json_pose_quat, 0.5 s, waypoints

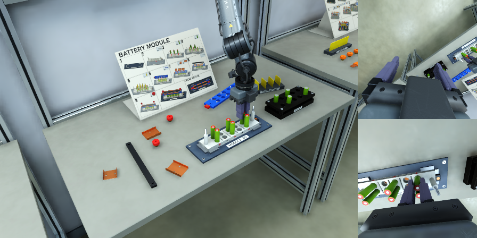R 272 -424 69, 0 0 -100, -78 62 0, 17. L 318 -39 348, 0 0 -100, 0 -100 0, 94. Base. Camera 1215 -317 747, -75 -30 -59, -31 95 -8
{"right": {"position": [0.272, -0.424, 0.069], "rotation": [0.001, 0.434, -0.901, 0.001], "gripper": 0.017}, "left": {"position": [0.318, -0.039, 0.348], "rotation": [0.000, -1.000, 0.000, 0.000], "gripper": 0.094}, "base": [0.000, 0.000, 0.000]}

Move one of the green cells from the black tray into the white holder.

{"right": {"position": [0.272, -0.424, 0.077], "rotation": [0.001, 0.434, -0.901, 0.002], "gripper": 0.028}}
